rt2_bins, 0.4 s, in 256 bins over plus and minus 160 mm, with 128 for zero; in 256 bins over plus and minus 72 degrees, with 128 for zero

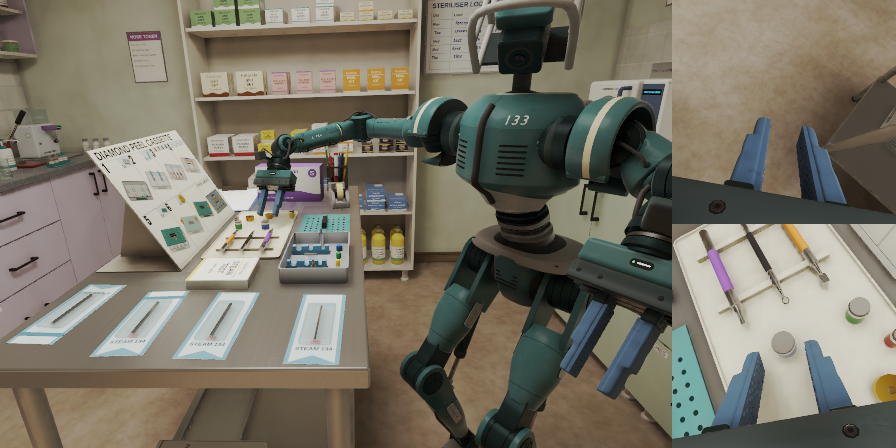R 474 -438 48, 48 41 -77, 64 -77 -1, 35. L 516 436 110, 64 -3 -77, -6 -100 -1, 24. Base. Camera 875 575 367, -50 -81 -32, -85 53 -3

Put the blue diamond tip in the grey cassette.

0 138 137 118 128 128 128 173 128 128 128 128 128 128 200 128 128 128
